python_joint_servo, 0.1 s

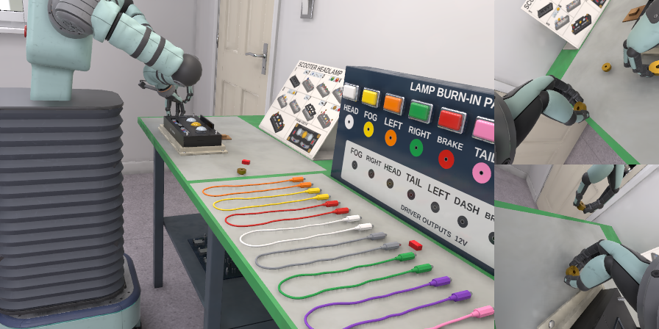R joints 69 17 -84 102 50 -87 103, 387 106 26, 0 0 -100, 86 51 0, 17, tips 13 24 104, 18 53 106, 4 54 105. L joints 86 77 -108 125 39 -46 96, 446 230 74, 0 0 -100, -95 32 0, 16, tips 13 -25 104, 17 -53 105, 3 -54 105. Torso joints 245. Base. Camera 22 -1431 381, 38 87 -31, 92 -38 7
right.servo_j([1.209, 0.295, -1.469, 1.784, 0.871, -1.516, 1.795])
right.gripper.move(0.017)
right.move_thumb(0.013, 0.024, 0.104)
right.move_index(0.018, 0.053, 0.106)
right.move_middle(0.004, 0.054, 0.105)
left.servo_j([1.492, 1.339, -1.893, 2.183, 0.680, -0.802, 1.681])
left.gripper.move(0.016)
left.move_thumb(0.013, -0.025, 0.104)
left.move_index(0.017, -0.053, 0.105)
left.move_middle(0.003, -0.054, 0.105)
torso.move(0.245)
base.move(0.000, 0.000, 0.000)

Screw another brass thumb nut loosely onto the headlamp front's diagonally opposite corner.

right.servo_j([1.270, 0.364, -1.430, 1.874, 0.958, -1.503, 1.717])
right.gripper.move(0.002)
right.move_thumb(0.014, 0.035, 0.101)
right.move_index(0.017, 0.044, 0.103)
right.move_middle(0.004, 0.049, 0.104)
left.servo_j([1.479, 1.284, -1.858, 2.257, 0.705, -0.997, 1.864])
left.gripper.move(0.001)
left.move_thumb(0.013, -0.035, 0.102)
left.move_index(0.017, -0.048, 0.104)
left.move_middle(0.004, -0.048, 0.103)
